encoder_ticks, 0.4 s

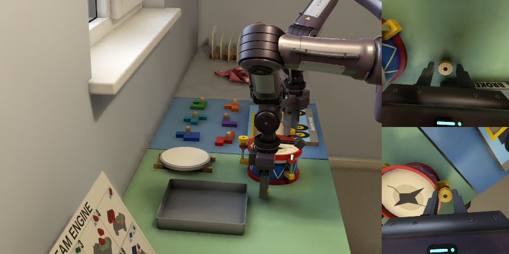R joints 118 35 -133 123 -57 5 -165, 383 -159 115, 0 -1 -100, -40 -92 1, 27. L joints 98 22 -127 109 -56 -3 4, 391 93 25, -1 1 -100, -19 98 1, 46. Torso joints 686. Base. Camera 56 1448 745, 35 -86 -36, -92 -38 1
3387,2450,540,3451,1395,2108,169,27,3161,2302,602,3283,1414,2010,2093,46,686,0,0,2048

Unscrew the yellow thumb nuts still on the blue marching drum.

3388,2452,540,3452,1396,2109,167,0,3198,2308,617,3309,1398,2034,2048,46,686,0,0,2048
